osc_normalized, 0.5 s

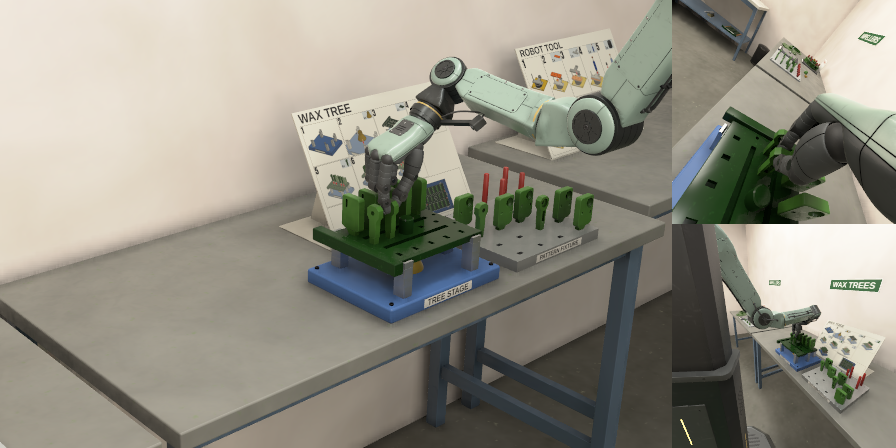R 448 -414 146, 14 5 -99, 93 33 15, 0, tips 20 49 146, 23 66 150, 8 54 77, -14 51 68. Base. Camera 1071 1332 863, -26 -89 -38, -96 28 2

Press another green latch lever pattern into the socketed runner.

[0.004, 0.002, -0.041, 0.000, 0.000, 0.000, 1.00, -0.005, 0.002, 0.000, 0.000, 0.000, 0.000, 0.000, 0.000, -0.007, 0.000, 0.000, 0.000, 0.000, 0.000, 0.000]
